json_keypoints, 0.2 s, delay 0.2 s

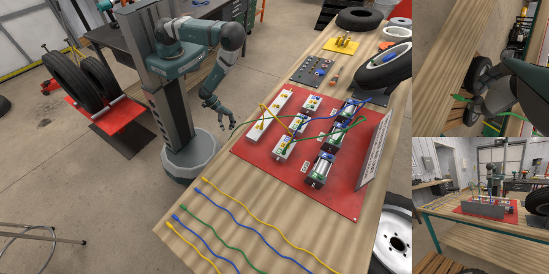R 395 7 757, 49 -52 -71, 56 80 -20, 27, tips 15 26 124, 24 68 125, 6 68 125. Base. Camera 806 -578 1570, -45 44 -78, 77 63 -8
{"arm": {"points": [336.8, 68.5, 841.4, 381.8, -12.4, 761.5, 408.3, 25.5, 752.1], "thumb": [14.9, 25.7, 124.1], "index": [24.0, 67.8, 125.2], "middle": [6.4, 67.9, 125.5]}, "base": [0.0, 0.0, 0.000]}

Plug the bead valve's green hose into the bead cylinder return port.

{"arm": {"points": [350.8, 59.8, 795.3, 401.5, -23.5, 721.5, 428.9, 14.0, 713.1], "thumb": [15.0, 25.6, 124.1], "index": [23.9, 67.9, 125.2], "middle": [6.5, 68.1, 125.6]}}
